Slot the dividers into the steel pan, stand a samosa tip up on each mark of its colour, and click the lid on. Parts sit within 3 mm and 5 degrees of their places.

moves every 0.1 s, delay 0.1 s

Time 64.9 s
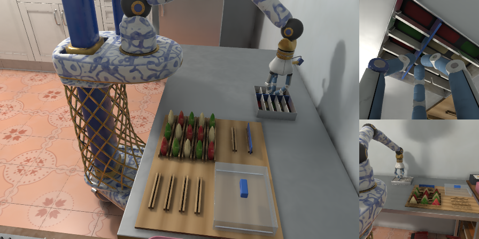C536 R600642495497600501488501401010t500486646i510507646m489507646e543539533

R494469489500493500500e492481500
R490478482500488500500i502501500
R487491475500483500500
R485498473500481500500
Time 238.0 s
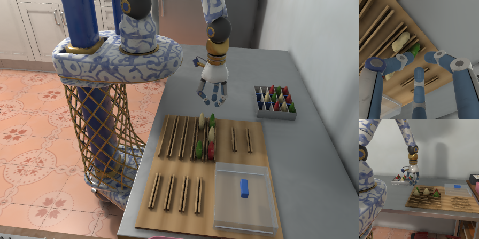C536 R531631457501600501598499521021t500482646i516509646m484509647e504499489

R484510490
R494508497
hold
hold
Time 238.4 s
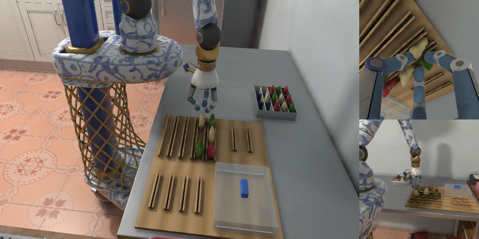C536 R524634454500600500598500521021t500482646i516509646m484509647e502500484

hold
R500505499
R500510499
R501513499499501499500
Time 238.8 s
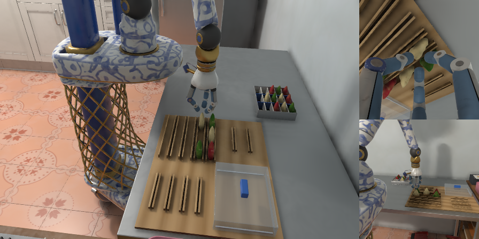C536 R524636453500600500598500521021t500482646i516509646m484509647e502500484

R501513500
R500511500500500500500
R500509500t500502500i498499500m503498500
R500507500t500504500i496498500m504497500
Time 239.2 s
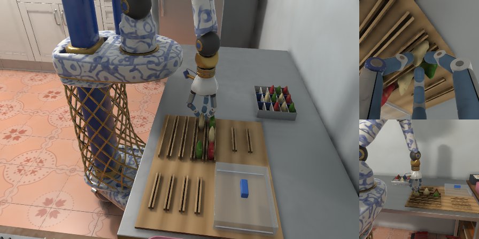C536 R525641453500600500598500521021t500482646i516509646m484509647e504503481

R500504500
R500502500t500501500i497499499m503498499
Rt500503499i495498498m505497497
Rt500504499
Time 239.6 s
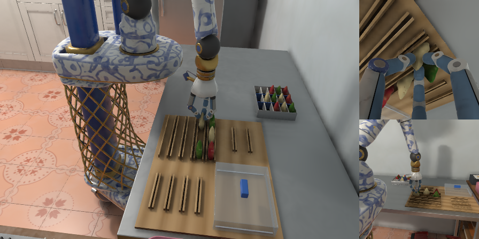C536 R525642453500600500598500521014t500485646i513507646m488507647e505505480

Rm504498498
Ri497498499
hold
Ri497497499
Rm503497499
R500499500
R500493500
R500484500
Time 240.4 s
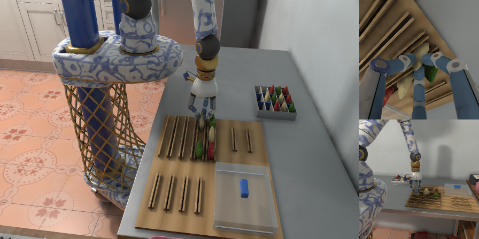C536 R525642453500600500598500521011t500486646i512507646m489506646e505505480

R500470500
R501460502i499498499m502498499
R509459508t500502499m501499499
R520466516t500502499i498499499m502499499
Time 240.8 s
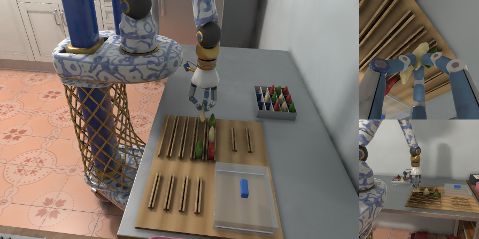C536 R525631453500600499598500521009t500487646i511506646m489506646e500498486

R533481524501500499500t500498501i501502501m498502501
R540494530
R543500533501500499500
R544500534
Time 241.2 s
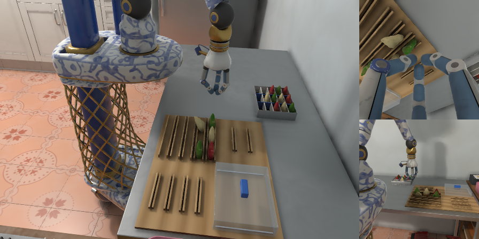C536 R537622462501600500598499521009t500487646i511506646m489506646e500494496

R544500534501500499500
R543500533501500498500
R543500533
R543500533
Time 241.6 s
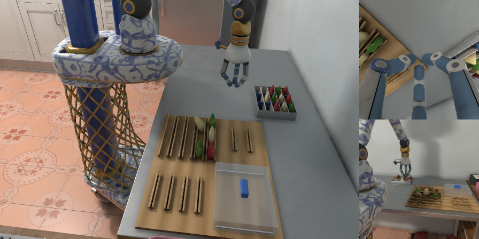C536 R555622476502600501598498521011t500486646i511507646m489507646e509497502

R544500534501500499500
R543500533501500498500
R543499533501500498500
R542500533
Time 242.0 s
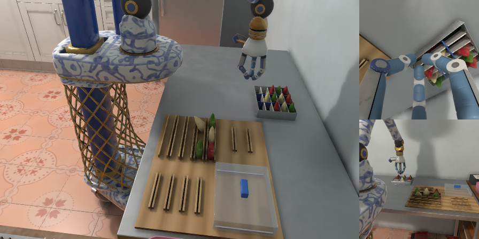C536 R574622490503600501598497520011t500486646i511507646m488507646e517502508

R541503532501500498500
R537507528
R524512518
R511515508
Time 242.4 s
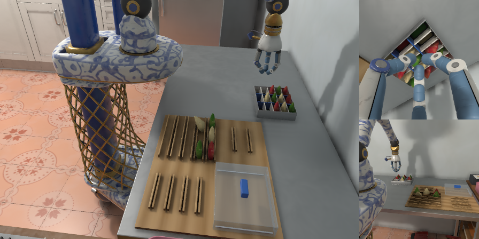C536 R591623503504600502598495520011t500486646i511507646m488507646e526509514

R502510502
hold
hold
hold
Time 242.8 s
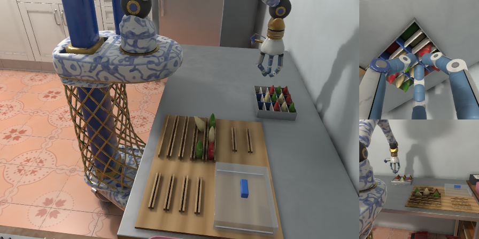C536 R594627506505600502598495520011t500486646i511507646m488507646e529512515

hold
R494500495t500497500i503501500m497502500
R487500489501501500500t500491500i508504500m492504500e495494497
R476500480t500487500i512507500m488507500e490490491
